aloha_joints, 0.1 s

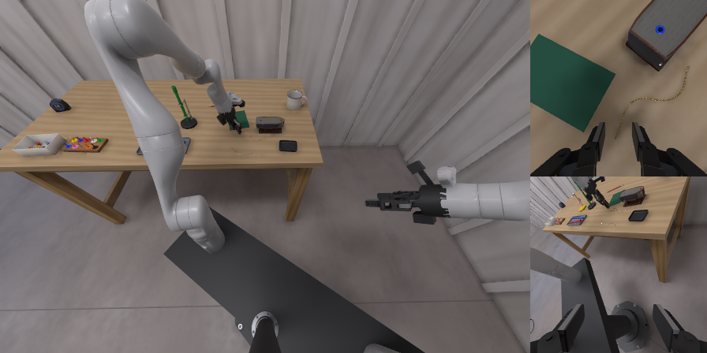R joints 1 9 -1 117 -52 65 79, 377 -97 1044, -1 72 -70, 80 -41 -43, 85. L joints -44 32 -16 97 -4 41 49, 531 560 897, 27 -7 -96, -26 -97 0, 37. Camera 5 39 1496, 48 31 -82, 55 -84 0
[-0.766, 0.558, -0.282, 1.689, -0.078, 0.716, 0.851, 0.43, 0.017, 0.152, -0.018, 2.038, -0.907, 1.138, 1.380, 1.00]

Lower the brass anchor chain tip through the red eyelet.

[-0.771, 0.566, -0.286, 1.698, -0.077, 0.701, 0.863, 0.16, 0.017, 0.152, -0.017, 2.038, -0.907, 1.138, 1.380, 1.00]
